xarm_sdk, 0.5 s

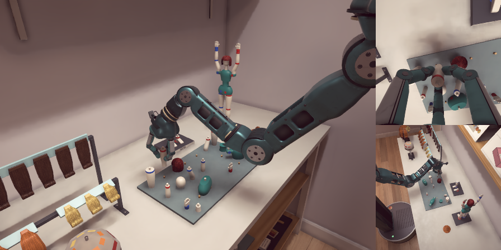R 591 160 100, 13 1 -99, -66 -74 -9, 16, tips 0 -17 151, 14 8 151, -14 8 151. Base. Camera -10 674 596, 61 -66 -44, -74 -67 -2
arm.set_servo_cartesian([590.6, 160.2, 100.0, -174.6, -5.6, -42.2])
arm.set_gripper_position(93)
arm.move_thumb(0.0, -16.8, 151.1)
arm.move_index(14.1, 8.1, 151.3)
arm.move_middle(-14.0, 8.1, 151.4)
base.move(0.0, 0.0, 0.0)

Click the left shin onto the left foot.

arm.set_servo_cartesian([643.0, 73.5, 127.5, -176.6, -4.7, -50.7])
arm.set_gripper_position(9)
arm.move_thumb(0.0, 1.6, 141.2)
arm.move_index(-10.6, -5.7, 134.5)
arm.move_middle(10.6, -6.7, 134.6)
